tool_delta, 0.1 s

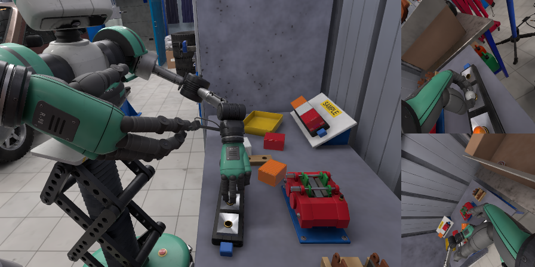R -74 105 316, 47 14 87, 66 60 -45, 96, tips 15 -12 123, 21 106 124, 4 106 125, -13 107 122, -28 104 102. L 44 459 535, 2 100 -1, 7 0 100, 17, tips 15 -31 124, 23 -63 125, 6 -64 125, -10 -43 56, -22 -42 51. Base. Camera 513, -3 45 89, 100 8 0

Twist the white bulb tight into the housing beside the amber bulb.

R500501500500500500500t500500500i500500500r500500500 L500502509499501526485t502475491i498512497m500512496r500500500l501500500 B500500500
